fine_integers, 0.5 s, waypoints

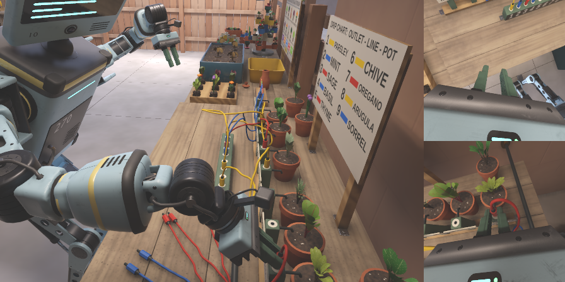R 774 -475 942, 71 0 -70, 0 -100 1, 14. L 404 339 1065, 38 -25 -89, -55 -83 -1, 27. Base. Camera 690 -810 1370, -9 86 -50, 99 11 2
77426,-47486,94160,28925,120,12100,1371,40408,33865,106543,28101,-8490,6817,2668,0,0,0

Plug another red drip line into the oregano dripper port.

77430,-47499,93278,28985,133,11981,25,40435,33852,106535,28103,-8491,6815,2668,5,24,0
